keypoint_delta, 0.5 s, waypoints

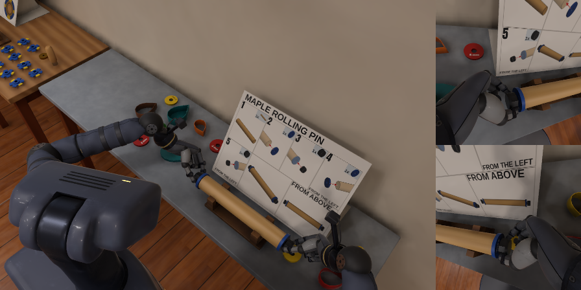R 203 937 433, -79 59 19, 56 55 62, 18, tips 14 22 124, 16 68 125, 6 43 67, -10 40 59, -21 40 54. L -61 935 666, 31 64 -70, -60 -44 -66, 17, tips 16 -25 124, 14 -70 125, 6 -44 66, -9 -40 59, -21 -39 54. Base. Camera 1795, 0 76 65, 100 0 0

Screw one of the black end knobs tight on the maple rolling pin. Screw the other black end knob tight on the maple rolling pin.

R523542526473417469441419434t503530491i503476492m500501497r500501498l500501498 L465491464572534577558496561t502472490i505529490m500499496r499498497l500499499 B500500500
